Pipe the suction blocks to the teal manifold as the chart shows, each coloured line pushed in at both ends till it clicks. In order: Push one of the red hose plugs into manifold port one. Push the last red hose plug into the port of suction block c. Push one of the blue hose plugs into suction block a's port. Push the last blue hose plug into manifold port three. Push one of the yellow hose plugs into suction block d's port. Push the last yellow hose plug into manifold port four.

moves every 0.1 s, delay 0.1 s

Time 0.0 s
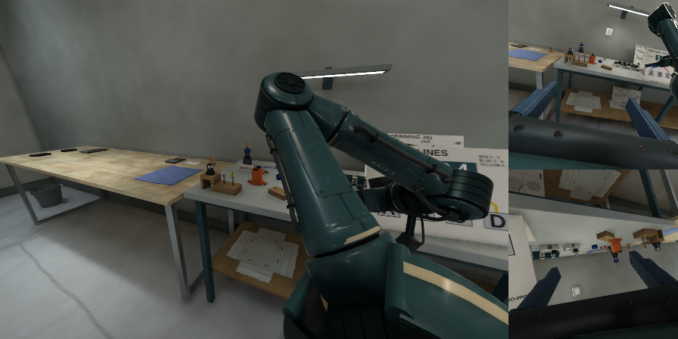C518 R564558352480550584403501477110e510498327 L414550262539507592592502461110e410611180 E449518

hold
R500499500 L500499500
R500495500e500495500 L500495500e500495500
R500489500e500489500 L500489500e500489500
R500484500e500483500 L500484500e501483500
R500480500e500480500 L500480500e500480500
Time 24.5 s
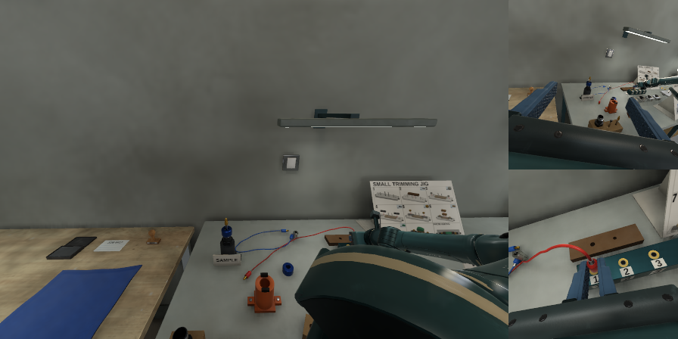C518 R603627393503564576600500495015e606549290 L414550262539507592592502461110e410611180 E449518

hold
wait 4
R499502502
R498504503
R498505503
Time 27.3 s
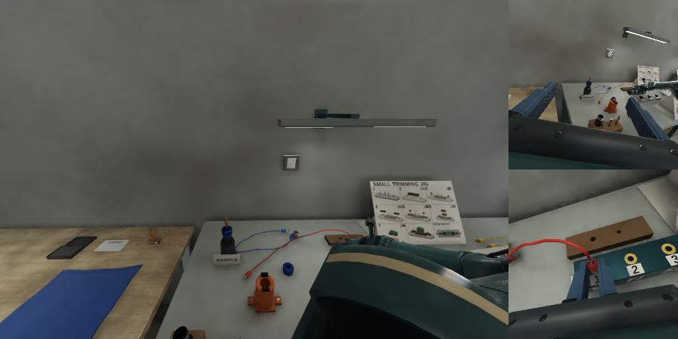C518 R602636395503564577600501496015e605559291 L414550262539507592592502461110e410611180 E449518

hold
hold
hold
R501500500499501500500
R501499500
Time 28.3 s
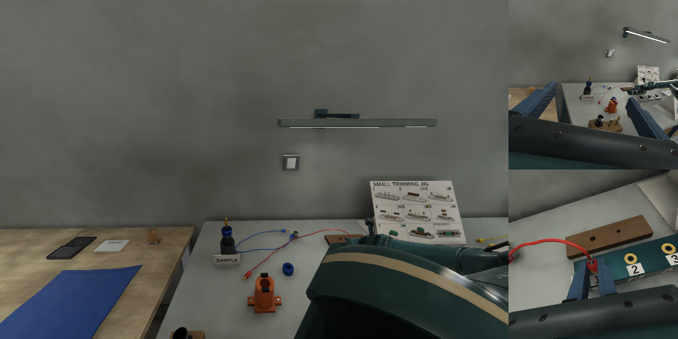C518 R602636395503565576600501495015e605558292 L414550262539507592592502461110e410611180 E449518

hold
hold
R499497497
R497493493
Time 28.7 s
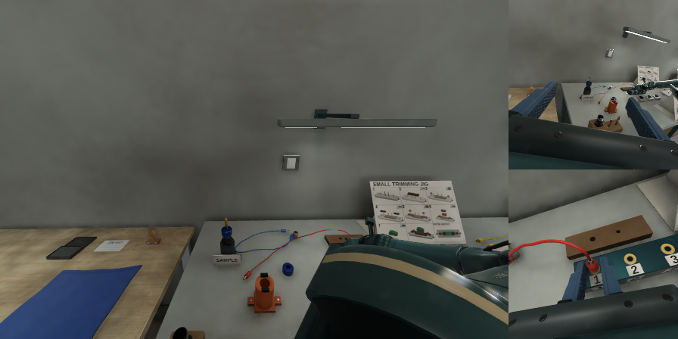C518 R602635395503565576600501495023e605558291 L414550262539507592592502461110e410611180 E449518

R491487487500501500500
R481481482499503500500
R470477482498505500500
R459479488497507500500
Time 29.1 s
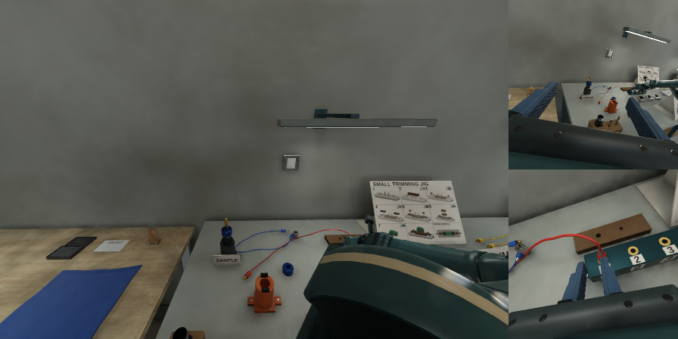C518 R594628388507566575600501491023e607557283 L414550262539507592592502461110e410611180 E449518

R451485498497510501500
R447492509497511501500
R446500517496511501500
R445506523496512501500
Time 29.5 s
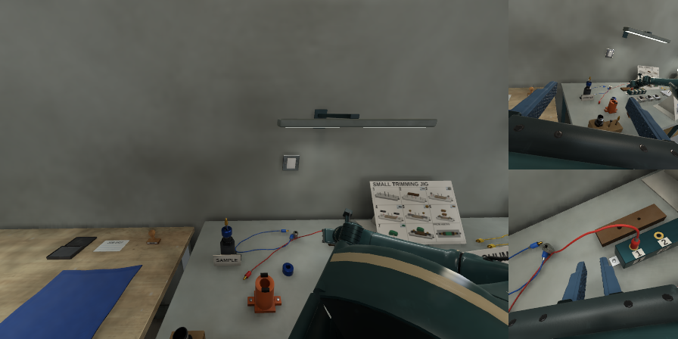C518 R572624391517569570597501476023e604564294 L414550262539507592592502461110e410611180 E449518

R447509526496512501500e470494572
R448509528496511500500e460475577
R451510527496510500500e453466572
R455510524497508501500e450473560
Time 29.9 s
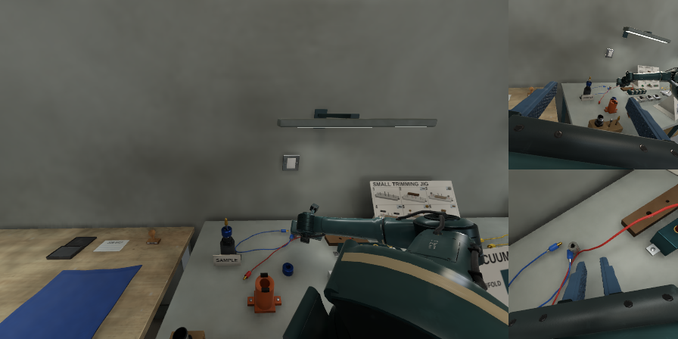C518 R553627401526572564592500462023e593560317 L414550262539507592592503461110e410611180 E449518

R464510518498506501500
R475506513499503501500
R487503507
R495501502
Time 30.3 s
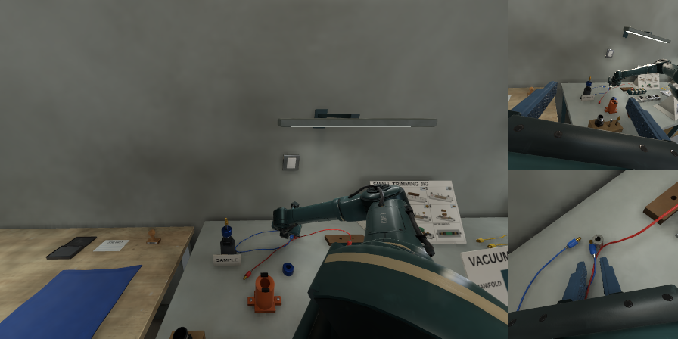C518 R540630409531574560589500455023e574552337 L414550262539507592592502461110e410611180 E449518

R499500500500500500500
hold
hold
R501502501496500502503
R502504503490499505497
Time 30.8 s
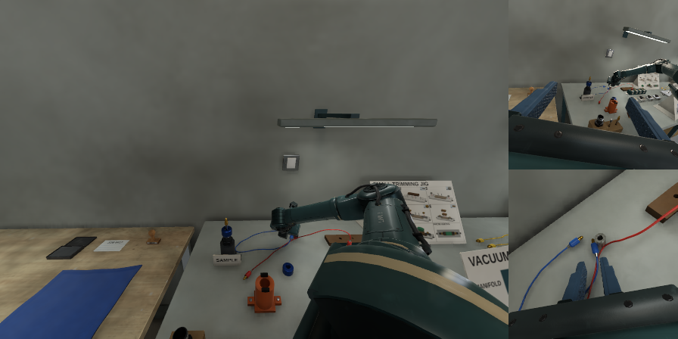C518 R539631409530575559589499455024e574552337 L414550262539507592592502461110e410611180 E449518

R504508505483499508500
R506510506477498511497
R506511506474498513500
R505512506475498513500
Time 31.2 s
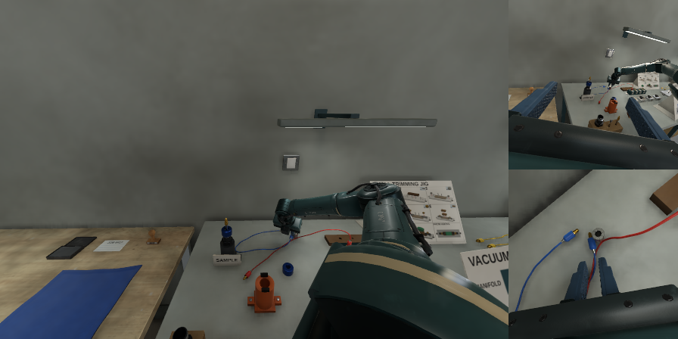C518 R542634411519591537590499456019e572552338 L414550262539507592592502461110e410611180 E449518

R502513506481498510500
R501515505487499506500
R502517504494499503500
R502517504
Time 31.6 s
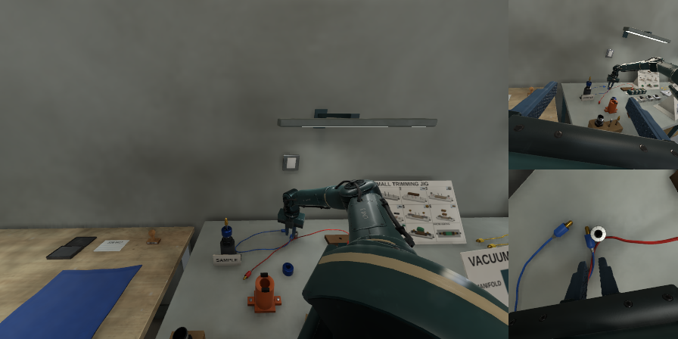C518 R543639413507599514591500458019e564552343 L414550262539507592592502461110e410611180 E449518

R502513504500500500500
R501509503
hold
R500501500
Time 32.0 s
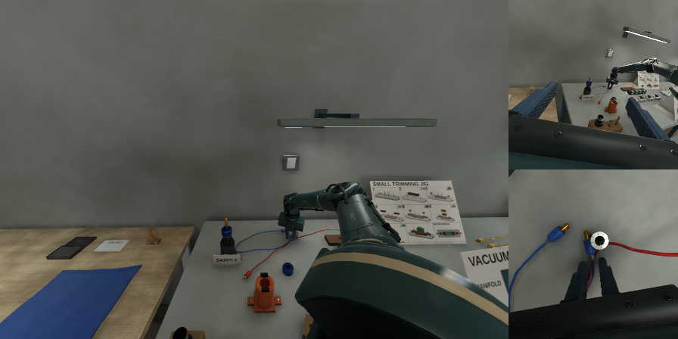C518 R544645415506599513591500458019e559555345 L414550262539507592592502461110e410611180 E449518

hold
hold
R500503500
R500505500
R500507500
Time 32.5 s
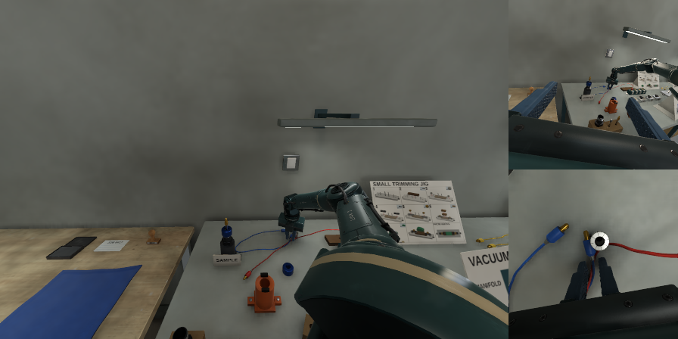C518 R544646415506599513591500458019e558555345 L414550262539507592592502461110e410611180 E449518

R501507501
R501506500
R500504500
hold
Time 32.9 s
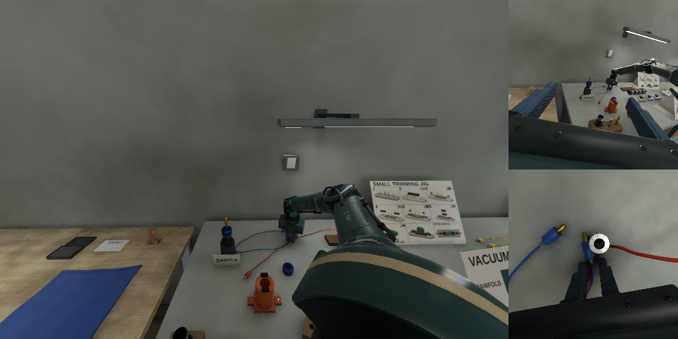C518 R544648415506599513591500458019e557556345 L414550262539507592592502461110e410611180 E449518

hold
hold
R500500500500501500482
hold
hold
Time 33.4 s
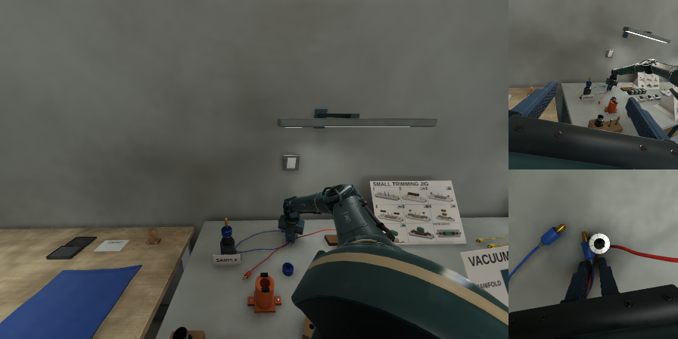C518 R544649415506599513591500458013e557557345 L414550262539507592592502461110e410611180 E449518

hold
hold
hold
hold
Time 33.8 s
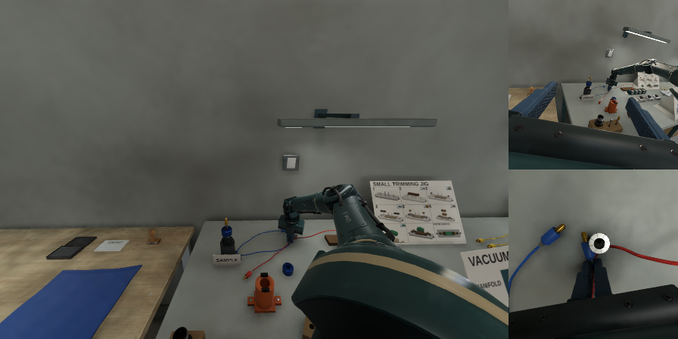C518 R544649415506599513591500458006e557557345 L414550262539507592592502461110e410611180 E449518

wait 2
R499499499
R497497497
R495495496
R493495493
R493495491
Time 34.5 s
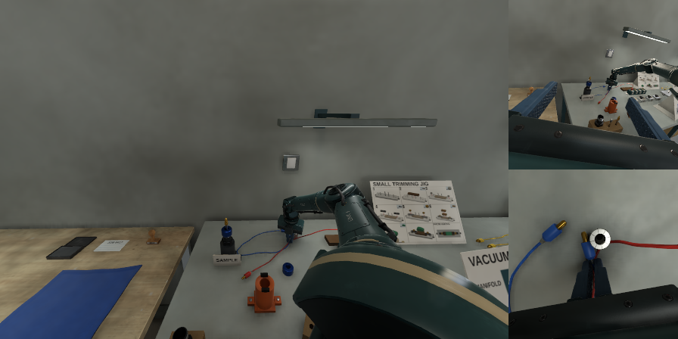C518 R542647414506599513591500458006e559555345 L414550262539507592592502461110e410611180 E449518

R493495489
R493495486
R493496486
R494496490
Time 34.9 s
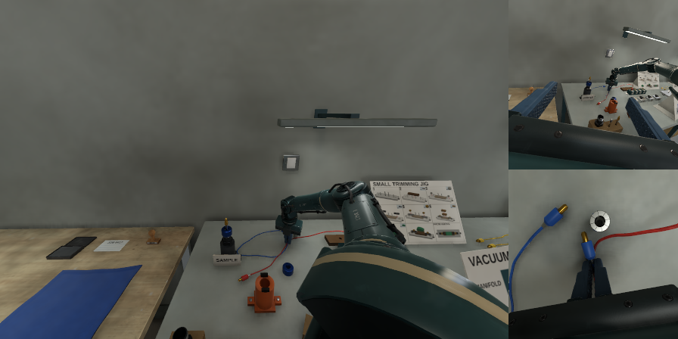C518 R539645409506599513591500458006e564553343 L414550262539507592592502461110e410611180 E449518

R496498494
hold
R500500499
hold
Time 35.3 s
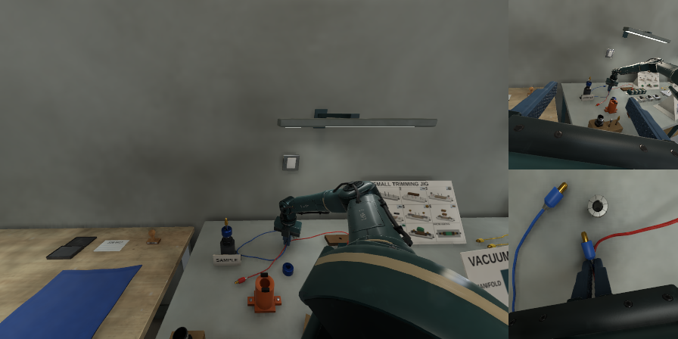C518 R538645406506599513591500458006e565553342 L414550262539507592592502461110e410611180 E449518

hold
R499502499
R499504497
R498506495
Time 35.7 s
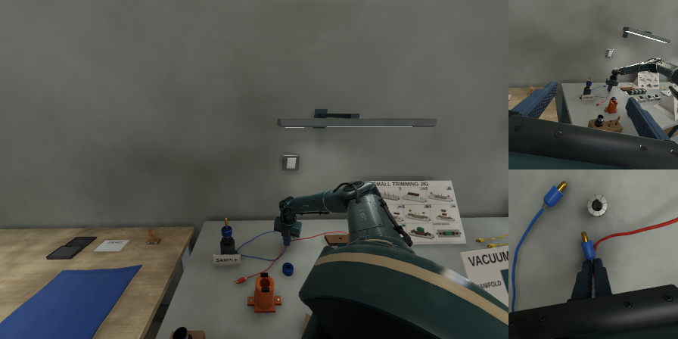C518 R537645406506599513591500458006e565553342 L414550262539507592592502461110e410611180 E449518

R498508494
R498507496
R499505498
hold
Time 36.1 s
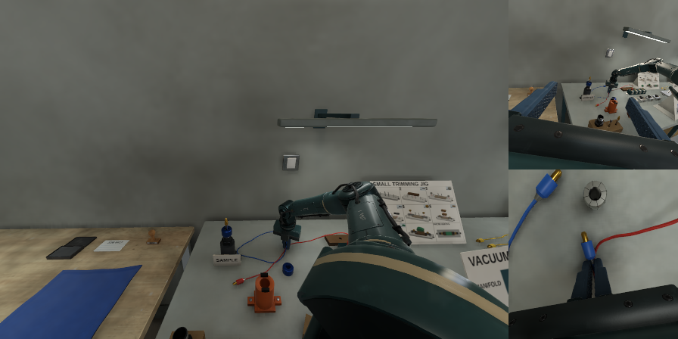C518 R537648404506599513591500458006e565553342 L414550262539507592592502461110e410611180 E449518

R500500500500499500520
hold
hold
hold
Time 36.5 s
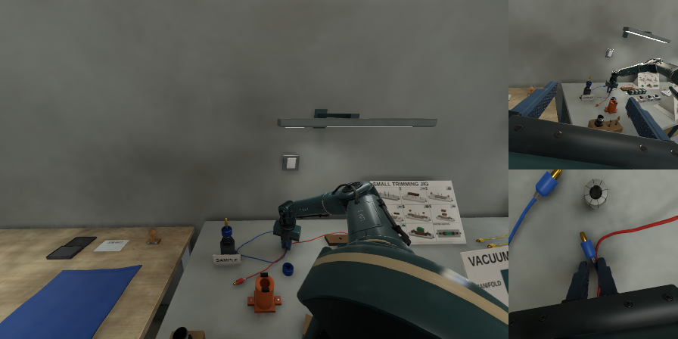C518 R537648404506599513591500458020e565554342 L414550262539507592592502461110e410611180 E449518

hold
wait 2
R500498500
R500496500
hold
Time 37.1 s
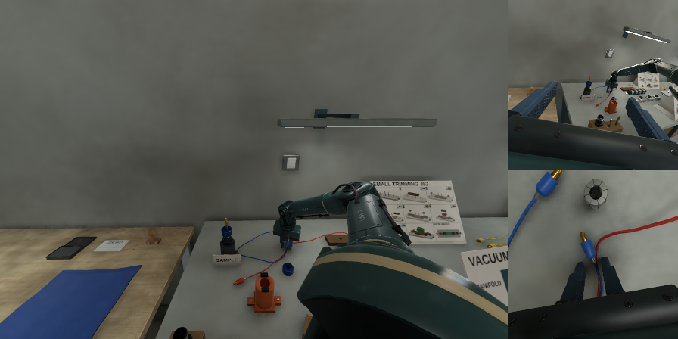C518 R537648404506599513591500458026e565553342 L414550262539507592592502461110e410611180 E449518

hold
hold
R501501503500497500500
R503501506500495500500
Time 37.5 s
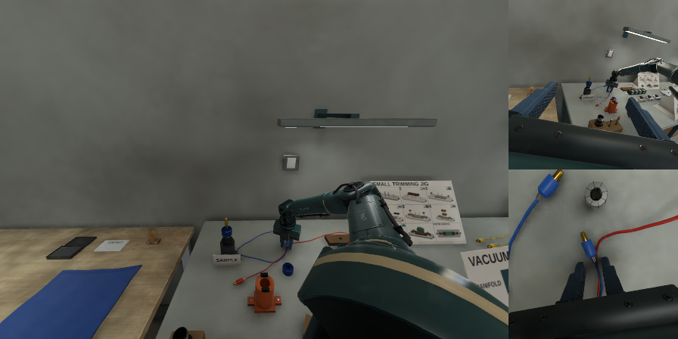C518 R537647404506599513591500459026e565553342 L414550262539507592592502461110e410611180 E449518

R504501510500492500500
R505500512500491500500
R505500511500492500500
R504501508500494500500
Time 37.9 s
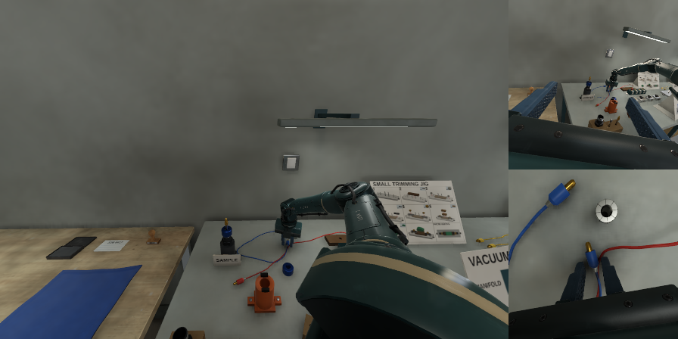C518 R539647409504599513596500471026e563554343 L414550262539507592592502461110e410611180 E449518

R502500504500496500500
R501500501500499500474
R500500500
R500500500500500500500
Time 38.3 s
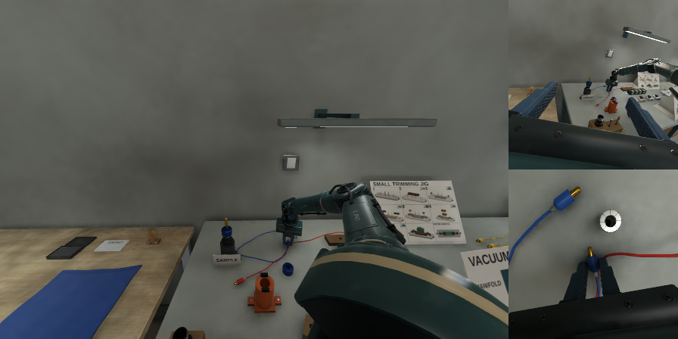C518 R540647410504599513596500474016e562555343 L414550262539507592592502461110e410611180 E449518

hold
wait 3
R500497499
R500493498
R500487495500503500500
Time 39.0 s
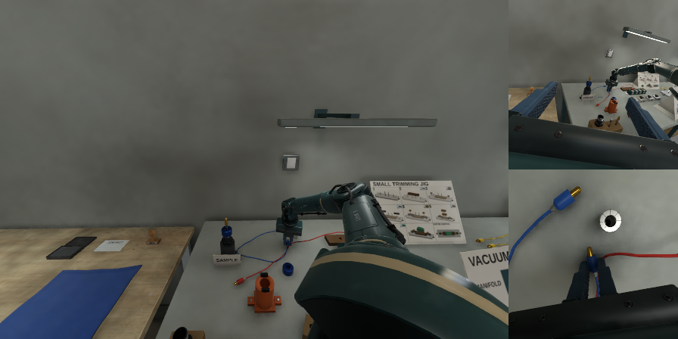C518 R539647410504599513597500474015e563554343 L414550262539507592592502461110e410611180 E449518

R501485491500508500500
R503487484500516500500
R505492478500524500500
R507497478499530500500
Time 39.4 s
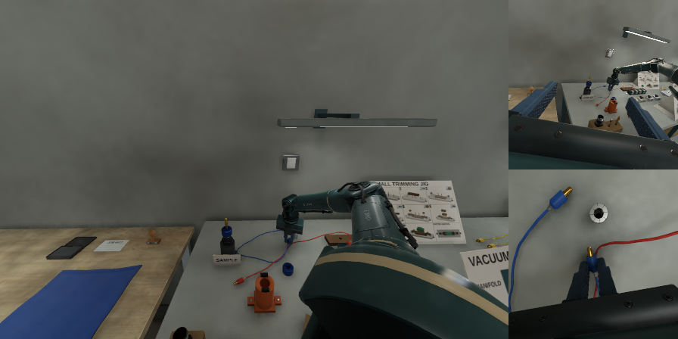C518 R540642406505599513593500462015e569553340 L414550262539507592592502461110e410611180 E449518

R510500480499533501500
R512502484499534500500
R514503488500535500500
R514504490500535500500
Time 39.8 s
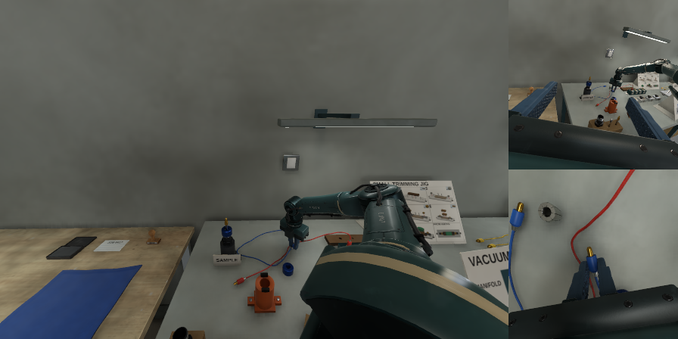C518 R545641397511599508561500421015e575552336 L414550262539507592592502461110e410611180 E449518

R515505491499534500500
R513505492499531500500
R510506493500526500500
R507508495500517500500
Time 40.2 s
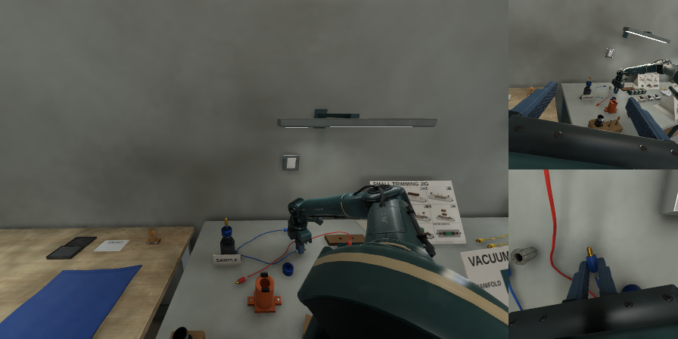C518 R550643393514599502517500402015e576553335 L414550262539507592592502461110e410611180 E449518

R504510497500508500500
R501509499500503500500
R499506500
hold
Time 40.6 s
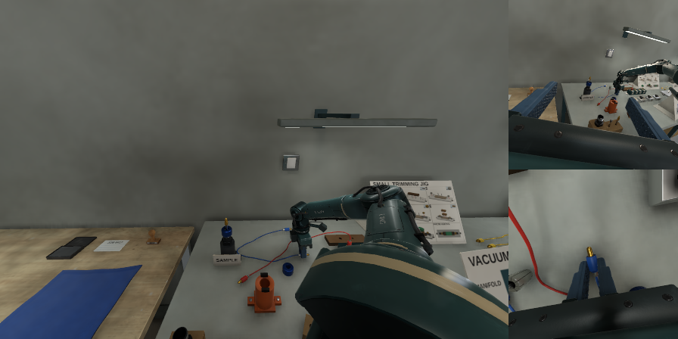C518 R552647392514599501505500400015e575553336 L414550262539507592592502461110e410611180 E449518

R500501500500500500514
R500500500500500500509
hold
R500500500
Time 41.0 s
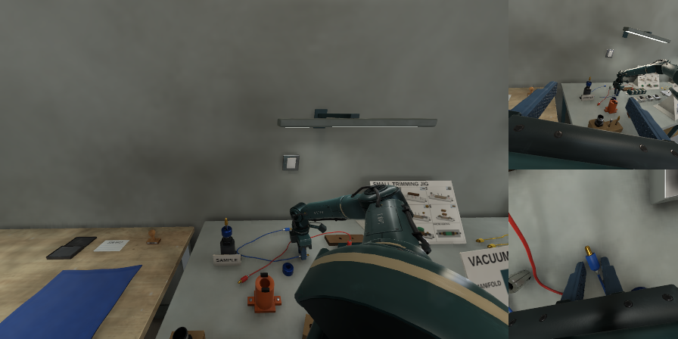C518 R552647392514599500505500400024e575553336 L414550262539507592592502461110e410611180 E449518

R500499500
R501495500
R500489501500499500500
R495483503501494498500
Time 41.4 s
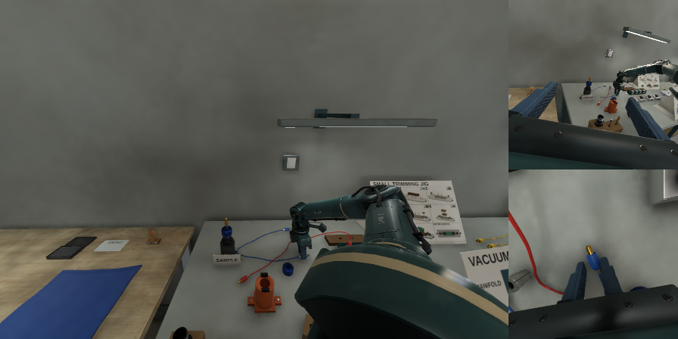C518 R552647392514599501505500400024e575553336 L414550262539507592592502461110e410611180 E449518

R489479505502487496500
R482480508503479494500
R476483511503472492503
R473485512504469490500
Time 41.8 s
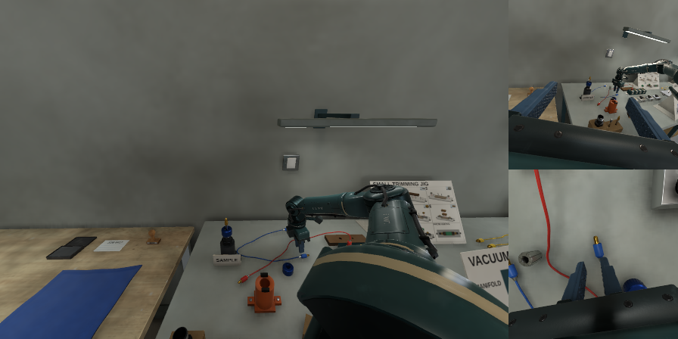C518 R546638395519598508529502404024e575552336 L414550262539507592592502461110e410611180 E449518

R474487512504471491496
R480490510503477493500
R487493507502485495500
R493497503501492498500
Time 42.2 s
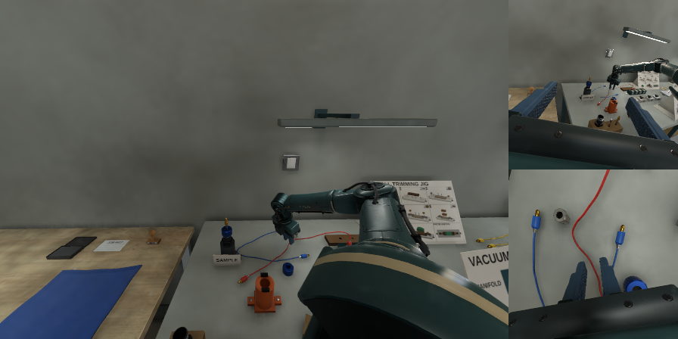C518 R537633399525595521563500422022e571552339 L414550262539507592592502461110e410611180 E449518

hold
hold
R501500500
R501501500
R501505501500499500500
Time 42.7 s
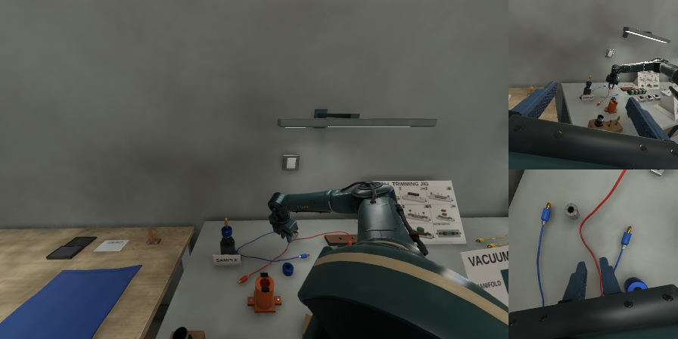C518 R535632400525594522566500425022e571552339 L414550262539507592592502461110e410611180 E449518

R501511502500496500503
R502518503500493499500
R502524504501491499495
R502525504501491500500
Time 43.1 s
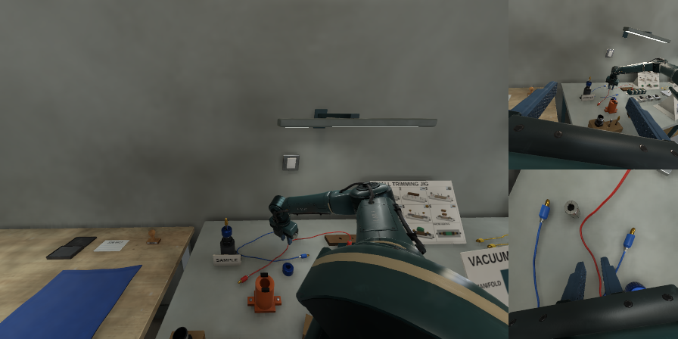C518 R536638401524594524571499430025e569553340 L414550262539507592592502461110e410611180 E449518

R502522503500492500500
R501516502
R500512501
R500508500
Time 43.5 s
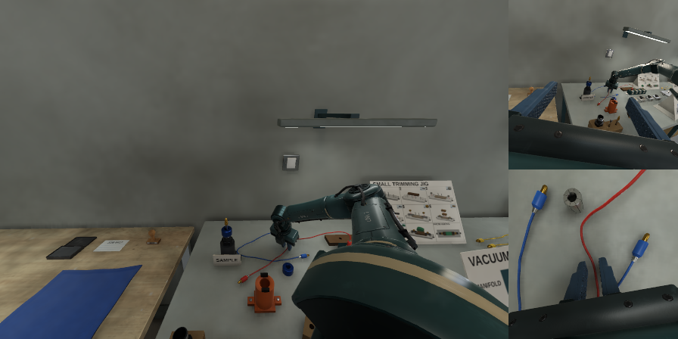C518 R537646402522594526577500436020e567554341 L414550262539507592592502461110e410611180 E449518

R500505500
hold
R500500500500499500480
hold
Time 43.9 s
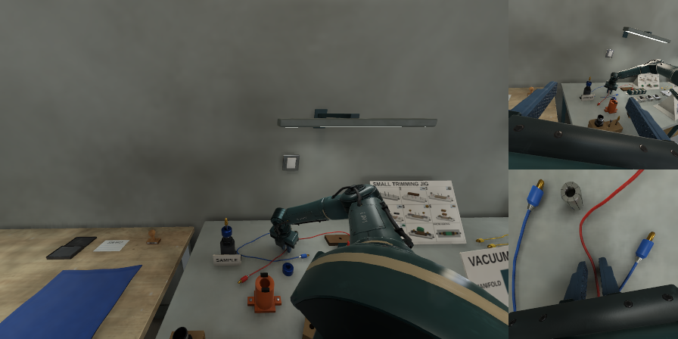C518 R537648402522594526577500436020e566555341 L414550262539507592592502461110e410611180 E449518

hold
hold
hold
hold
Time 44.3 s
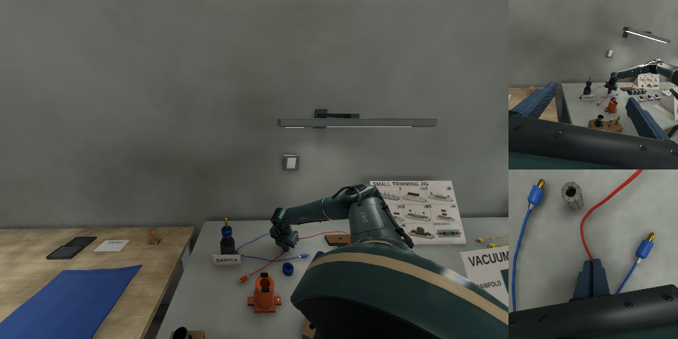C518 R537648402522594526578500437003e566555341 L414550262539507592592502461110e410611180 E449518

hold
R501499500500501500500
R502498499500503500500
R505497499500508500500
R508496499500513500500
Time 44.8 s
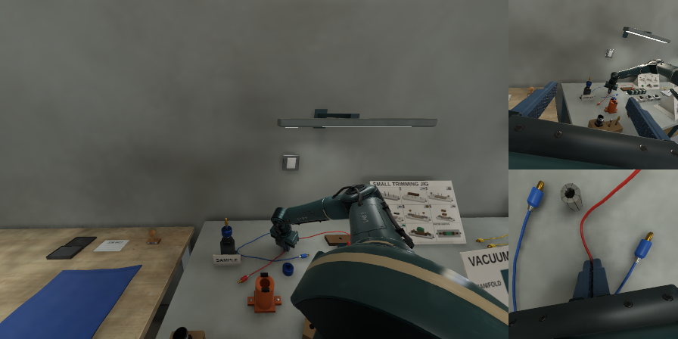C518 R537648402523594526576500434003e567555341 L414550262539507592592502461110e410611180 E449518

R512496499500518500500
R515496498500521500500
R518497499500522500500
R521498500500520500500
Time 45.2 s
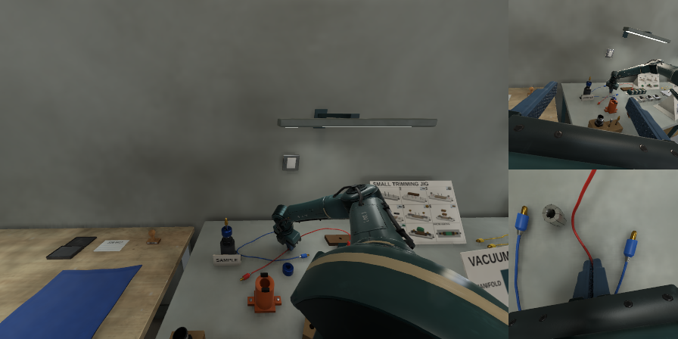C518 R543646401529594519555500417003e567555341 L414550262539507592592502461110e410611180 E449518

R524500501500517500500
R527501502500516500500
R527501502500515500500
R525501503500514500500
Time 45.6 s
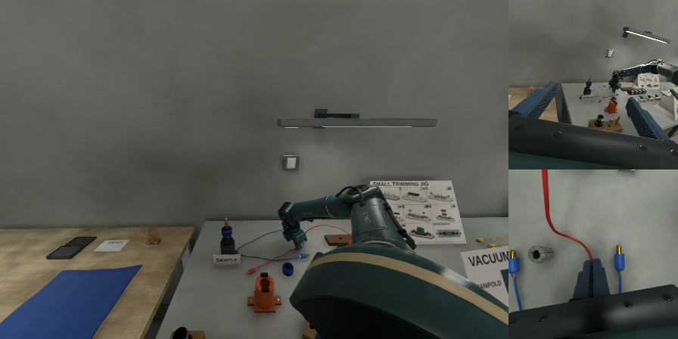C518 R553646402533594511532500405003e568555341 L414550262539507592592502461110e410611180 E449518

R521503502500510500500
R516504502500506500500
R510504501500503500500
R505503501
